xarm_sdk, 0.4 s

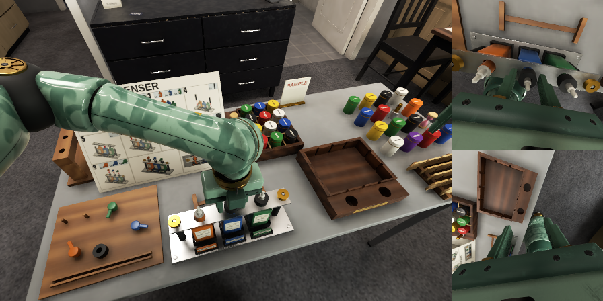R 416 -424 310, 1 1 -100, -71 -71 -1, 59. L 358 -12 143, 0 0 -100, 21 -98 0, 40. Base. Head 0 51. Camera 152 0 592, 63 0 -78, 0 -100 0
right.set_servo_cartesian([415.5, -423.7, 310.0, -179.4, -0.1, -45.1])
right.set_gripper_position(456)
left.set_servo_cartesian([358.4, -11.7, 142.7, 179.8, 0.3, 12.1])
left.set_gripper_position(307)
base.move(0.0, 0.0, 0.0)
head.move(-0.1, 50.9)

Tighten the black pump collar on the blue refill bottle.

right.set_servo_cartesian([415.5, -423.5, 310.1, -179.4, -0.1, -45.1])
left.set_servo_cartesian([358.1, -11.8, 142.4, 179.9, 0.3, 11.6])
left.set_gripper_position(160)
base.move(0.0, 0.1, 0.0)
